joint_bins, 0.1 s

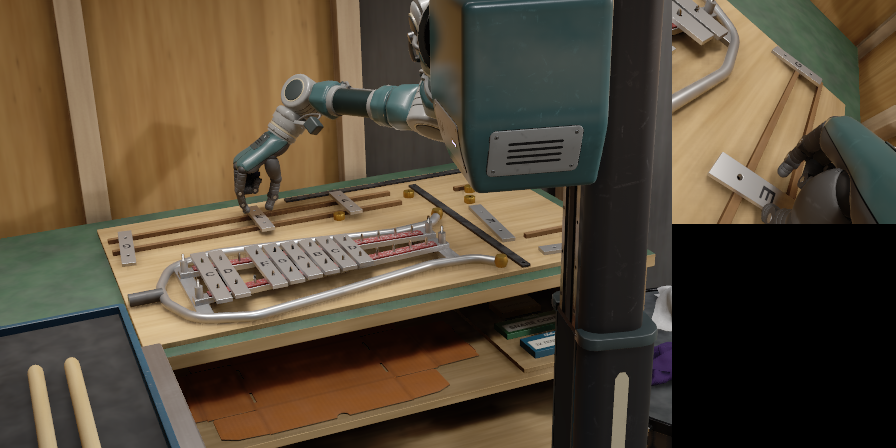R joints -16 54 39 61 86 -69 -69, 340 -651 48, 4 -1 -100, 97 26 4, 16, tips 15 25 125, 15 69 126, 7 43 74, -10 41 66, -21 39 59. Torso joints 776. Base. Camera 329 1115 692, -7 -93 -37, -99 10 -5

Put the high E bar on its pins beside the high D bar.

127 128 129 130 128 128 129 41 128 128 128 128 128 128 128 128 128 128 128 128 128 128 128 128 128 128 128
